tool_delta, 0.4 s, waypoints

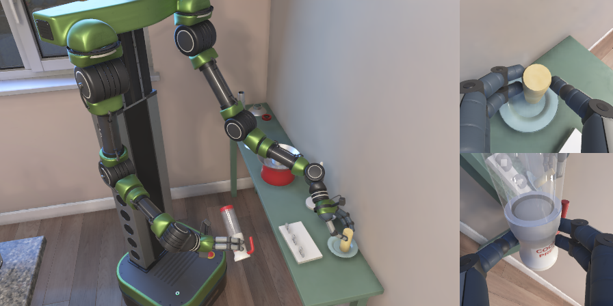R 12 996 831, 97 23 8, 24 -84 -49, 39, tips 0 -28 145, 12 28 146, -12 28 146. L 404 995 888, 64 64 -42, -55 0 -83, 29, tips 0 23 145, 12 -22 146, -12 -23 146. Base. Camera 1806, -1 58 81, 100 1 0

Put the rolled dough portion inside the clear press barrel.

R500502501504499513485t500532487i500474491m500475492 L508505469496503503484t500496499i500503499m500504499 B500500500
